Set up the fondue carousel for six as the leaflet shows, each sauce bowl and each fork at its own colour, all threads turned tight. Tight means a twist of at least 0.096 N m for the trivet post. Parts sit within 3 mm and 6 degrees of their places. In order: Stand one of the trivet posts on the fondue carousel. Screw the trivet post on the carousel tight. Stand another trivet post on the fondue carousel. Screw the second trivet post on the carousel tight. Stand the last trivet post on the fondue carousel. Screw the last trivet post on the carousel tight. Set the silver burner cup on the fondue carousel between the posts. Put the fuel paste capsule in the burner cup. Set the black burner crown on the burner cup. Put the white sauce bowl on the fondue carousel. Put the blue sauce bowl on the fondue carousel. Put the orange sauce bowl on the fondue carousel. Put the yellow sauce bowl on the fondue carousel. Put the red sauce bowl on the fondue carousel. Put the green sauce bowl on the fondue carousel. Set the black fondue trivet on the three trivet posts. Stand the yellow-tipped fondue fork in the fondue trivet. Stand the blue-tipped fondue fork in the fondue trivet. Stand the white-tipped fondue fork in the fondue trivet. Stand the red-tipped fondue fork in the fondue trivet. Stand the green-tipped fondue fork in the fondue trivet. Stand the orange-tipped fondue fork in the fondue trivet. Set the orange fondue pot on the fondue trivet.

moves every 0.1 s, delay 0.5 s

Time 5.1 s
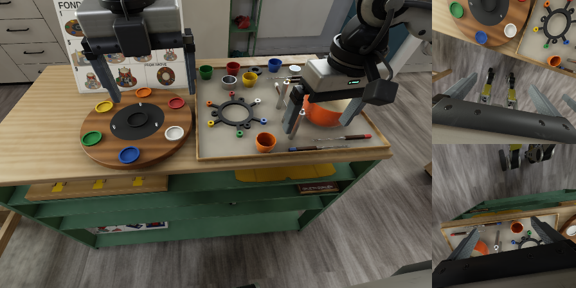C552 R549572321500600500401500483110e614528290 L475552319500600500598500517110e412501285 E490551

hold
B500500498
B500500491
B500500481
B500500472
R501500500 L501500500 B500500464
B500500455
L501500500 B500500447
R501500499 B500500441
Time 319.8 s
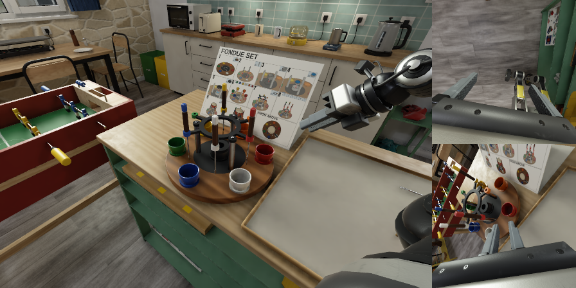C538 R562569355451575544586550508021e611499268 L391558243500600500582500557110e384524174 E466537

R548514494480527512500
R549514494480527512500
R549513494481527512500
R548513494481527512500e504511515
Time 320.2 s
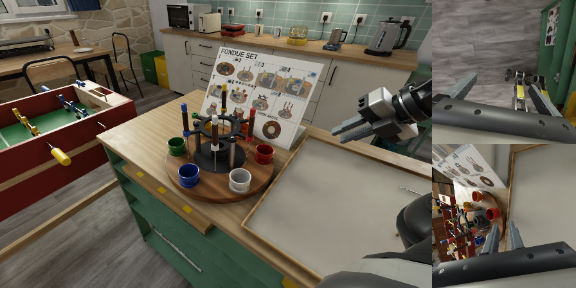C538 R584574353454579541568561460021e611499265 L391558243500600500583500557110e384524174 E466537

R548513494481527512500e504513518
R548513494481527512500
R548513494481527512500
R548513494482526512500
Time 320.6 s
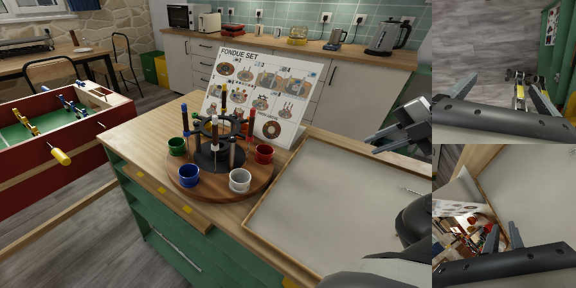C538 R602579350455581537538555425021e611500270 L391558243500600500583500557110e384524174 E466537

R544512495483524511500
R538511496485521509500
R529508497489516507500
R520505498492511504500
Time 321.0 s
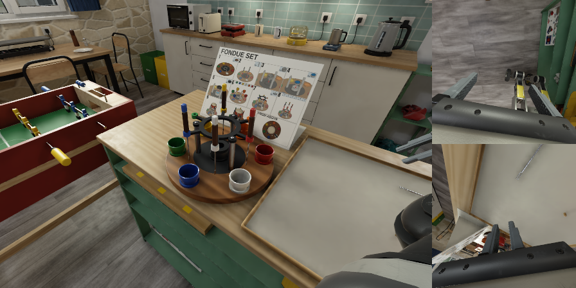C538 R623585347453582532494533406021e613507279 L391559242500600500582500557110e384524174 E466537

R511502500496506502500
hold
hold
hold
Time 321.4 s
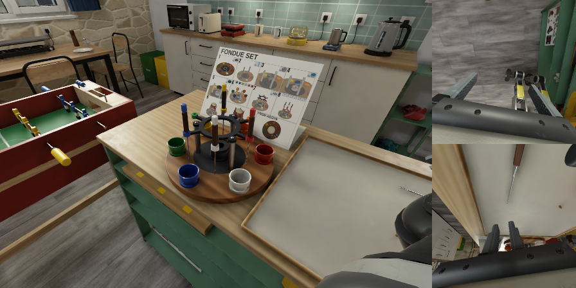C538 R641590345450582528458506409021e613523291 L391559242500600500583500557110e384524174 E466537

hold
B500500499
B500500491
B500500475
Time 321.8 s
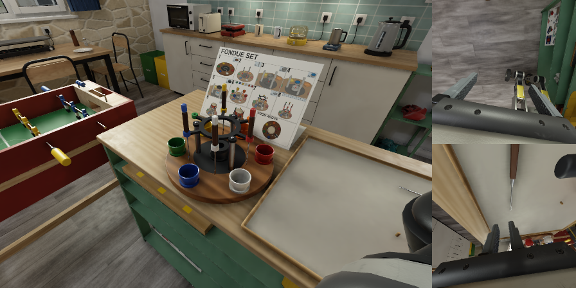C538 R645591345450582528451500413021e612528294 L391559243500600500582500557110e384524174 E466537

R501500499 B500500459
L501500501 B500500451
R501500499 B500500455
B500500469
R499500501
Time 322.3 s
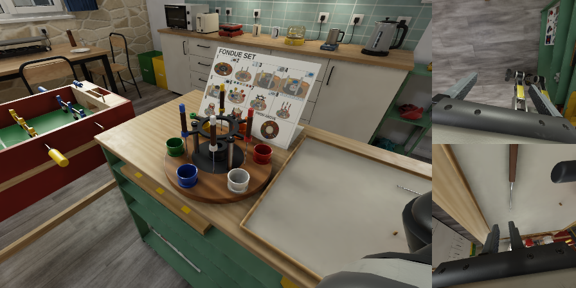C538 R645591345450582528451500413021e611528295 L391559243500600500583500556110e385524172 E466537

L499500499
R499500501
hold
hold
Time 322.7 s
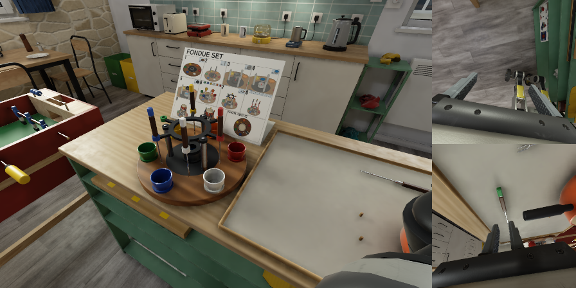C538 R645591345450582528451500413021e612528293 L391559243500600500583500557110e384524174 E466537

R500506500
R500512500
R499518500
R498521501
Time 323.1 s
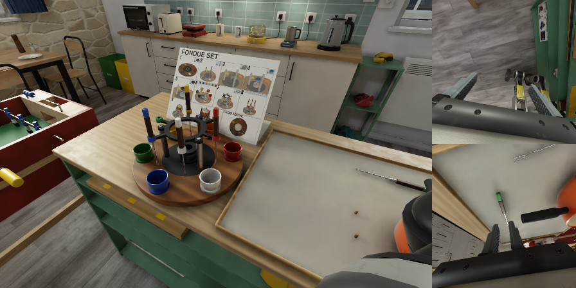C538 R645591345450582528451500413021e612528294 L391559243500600500583500557110e384524174 E466537

R497518502
R496512503
R497506501
R499501500
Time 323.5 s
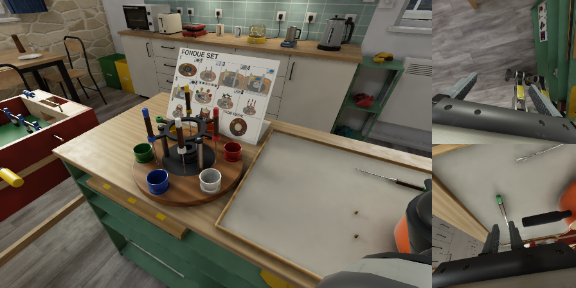C538 R644596345450582528451500413021e612531294 L391559243500600500583500557110e384524174 E466537

hold
hold
hold
hold
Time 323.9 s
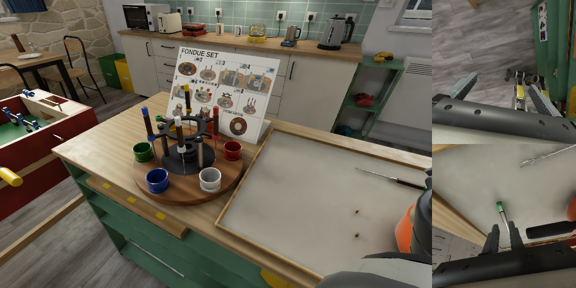C538 R643600346449582528452500413021e612533295 L391558243500600500582500557110e384524174 E466537

hold
R496507502
R492514505
R490518506
R490518506
R491514505e501502498 Le499500500
R493510503e502503495
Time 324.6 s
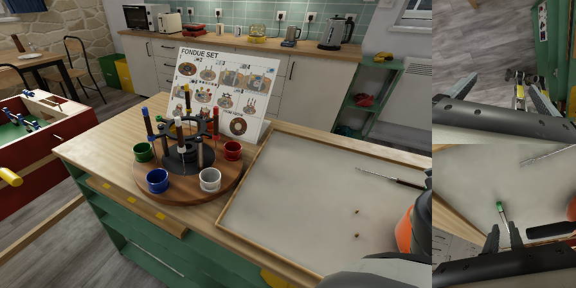C538 R643600346450582528451500413021e612533295 L391558243500600500583500557110e384524174 E466537

R497505501e501501497
R500502500499500499500e500499500
Re500500499
hold
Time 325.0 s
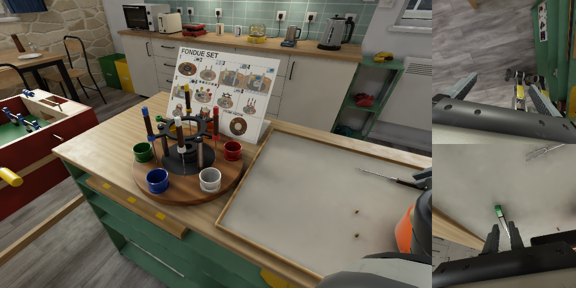C538 R638609348450582528452500413021e611534296 L391558243500600500583500556110e384525174 E466537

hold
R500500500500500500479
hold
hold
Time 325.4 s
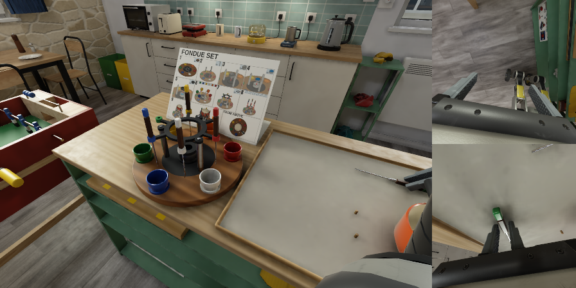C538 R637610349450582527452500413021e612535295 L391559243500600500582500557110e384525174 E466537

hold
hold
hold
R500491500
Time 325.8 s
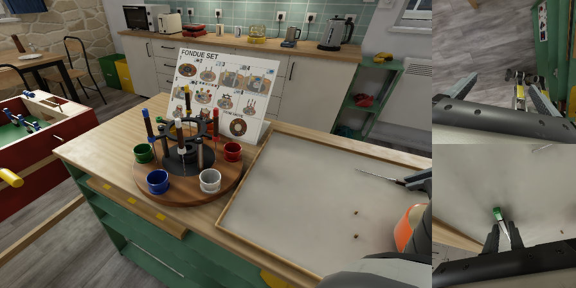C538 R638611349450582528451500413011e612535295 L391559243500600500583500557110e384525174 E466537

R498481500
R490476502503496499500
R482475505506492499500
R478475508507490499500
R470472512508488498500
R459468518510487497500
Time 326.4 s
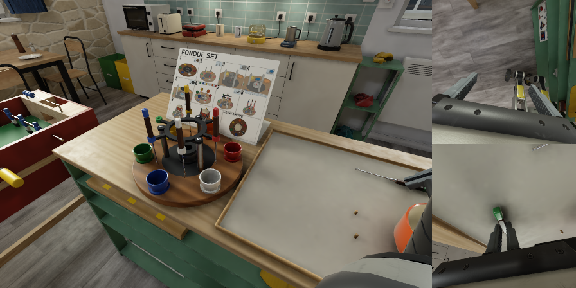C538 R637607349450582527451500413011e613532293 L391559243500600500582500557110e384525174 E466537

R455470522513483496500
R457475523516479496500
R457480526518477495500
R453481529518476494500
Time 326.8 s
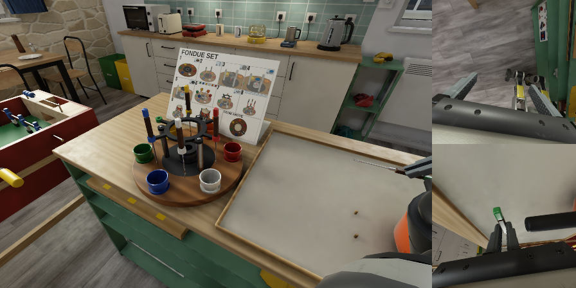C538 R630598351449581528462508408011e615521285 L391559243500600500582500557110e384525174 E466537

R449481531517477494500
R448482531517479495500e498509512
R448482529517480495500
R447481527518480495500
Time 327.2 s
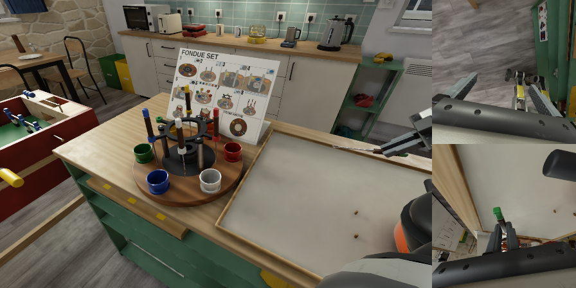C538 R611586360446579530490529405011e615516282 L391559243500600500583500556110e384525174 E466537

R446481525518480494500
R445481523518480494500
R445480521519480494500
R444480519520479494500
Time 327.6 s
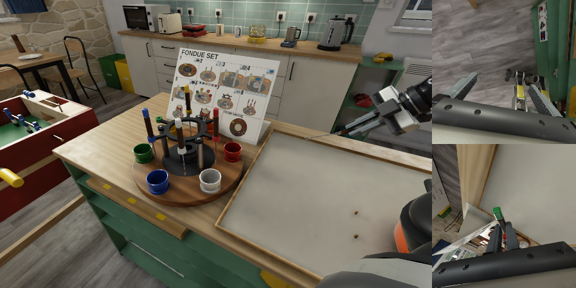C538 R589578374443576531524552418011e613518288 L391559243500600500583500557110e384525174 E466537

R444480517520479493500
R443480515519480493500
R442480512519481493500
R442480509519482494500
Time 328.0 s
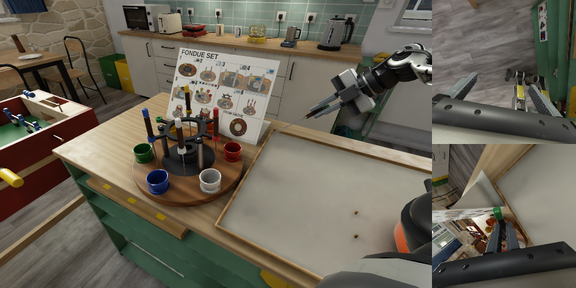C538 R565569384440573533551567446011e610523296 L391559243500600500582500557110e384525174 E466537

R442479507519482494500
R441479505519483494500
R441479502519483493500e469509527
R441479498519483493500e467506525
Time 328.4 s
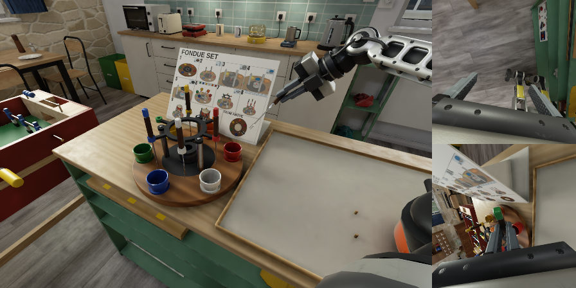C538 R541561391437569534570570486011e604532308 L391559243500600500583500557110e384525174 E466537

R442479496519483493500e466503523
R442481494519483493500e464502521
R442480492520483493500
R442481490521483493500
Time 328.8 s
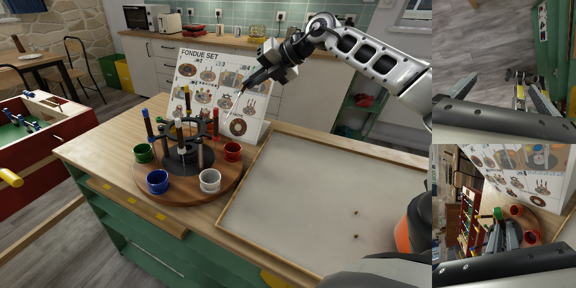C538 R515552394434566536575562524011e591539321 L391559243500600500583500557110e384525174 E466537

R447484490522483492500
R453488491522483492500
R455497493518486493500
R456506496513490496500
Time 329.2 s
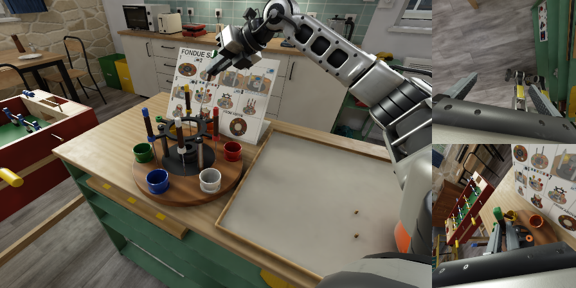C538 R490543392432563537570541559011e575540330 L391558243500600500582500557110e384525174 E466537

R468513498508494498500
R486517500504498499500
R498512501
R501505500
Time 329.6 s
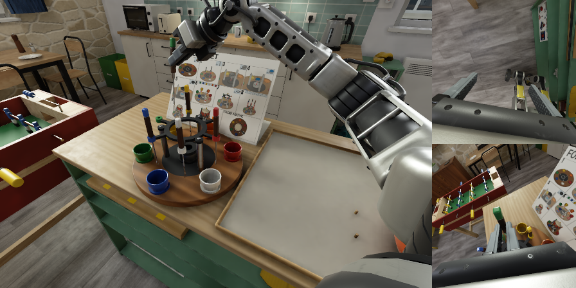C538 R468537388429559539555510583011e560539335 L391559243500600500583500557110e384525174 E466537

hold
hold
hold
hold
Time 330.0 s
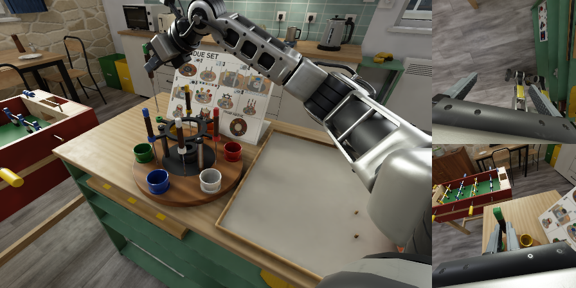C538 R456542387428557540548499588011e555541336 L391559243500600500583500556110e384525174 E466537

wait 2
R499501500
R499502500
R499504500
R500506500
R500506500
R500506500
